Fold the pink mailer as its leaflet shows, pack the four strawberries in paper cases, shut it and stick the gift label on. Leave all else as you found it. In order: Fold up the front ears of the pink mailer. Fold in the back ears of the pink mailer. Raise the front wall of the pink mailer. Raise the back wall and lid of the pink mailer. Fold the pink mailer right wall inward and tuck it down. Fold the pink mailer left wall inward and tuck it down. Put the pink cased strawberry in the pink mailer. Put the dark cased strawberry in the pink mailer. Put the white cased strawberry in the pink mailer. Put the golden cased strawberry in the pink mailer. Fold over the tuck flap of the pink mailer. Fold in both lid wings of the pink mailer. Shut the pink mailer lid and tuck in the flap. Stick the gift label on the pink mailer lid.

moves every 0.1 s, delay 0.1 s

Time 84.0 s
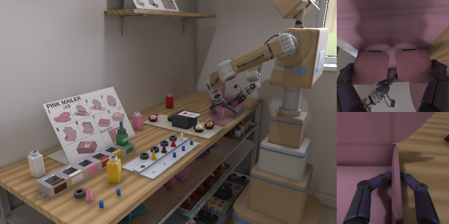C519 R610643719437565542554499584005t500492643i500514646e665556732 L590643669537571560414500552126t500586638i500411637e576560581

Rt500508496i500477489
hold
Rt500508496
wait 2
R500498499499498500500t500505498i500483493
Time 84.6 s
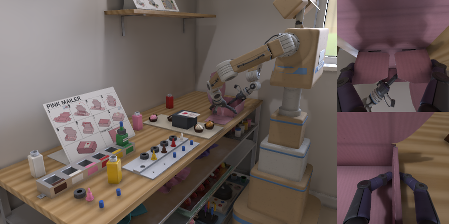C519 R610643719437565542554499584004t500493643i500513646e665556732 L590643669537571560414500552126t500586638i500413637e576560581

R500498501499497500500t500502499i500487495
R500498502500497500500t500501500i500489496
R500498503500497500500t500500501i500491497
R500498502t500500501i500493498
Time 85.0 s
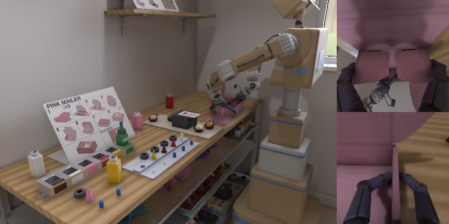C519 R610643720436566539552499586005t500491643i500513646e664553732 L590642669537571561414500551126t500585638i500416639e576560581

Ri500494498
Rt500500499i500495498
Ri500495498 Lt500488505i500521507
hold
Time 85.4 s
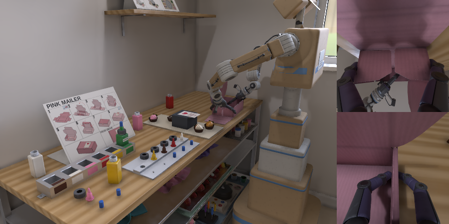C519 R610643720435566538551500586007t500490644i500513646e664552733 L590642669537571561414500551126t500582640i500420641e576560581

Rt500501500i500496498
hold
Rt500500501i500496499
Rt500501500i500494498
